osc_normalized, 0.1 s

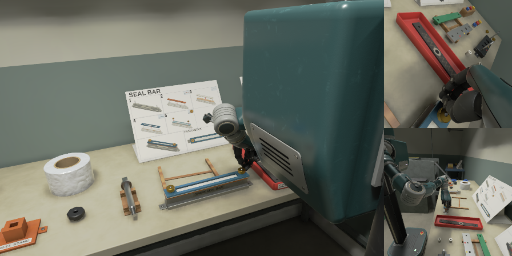R 480 -96 65, 0 2 -100, 32 -95 -2, 0, tips 17 51 118, 25 56 125, 6 48 123, -10 43 56, -22 42 51. Camera -214 289 526, 89 -27 -37, -31 -95 -5

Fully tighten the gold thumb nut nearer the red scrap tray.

[0.000, -0.001, 0.026, 0.000, 0.000, 0.000, 1.00, 0.000, 0.000, 0.000, -0.001, -0.007, -0.002, 0.000, 0.000, 0.000, 0.000, 0.000, 0.000, 0.000, 0.000, 0.000]
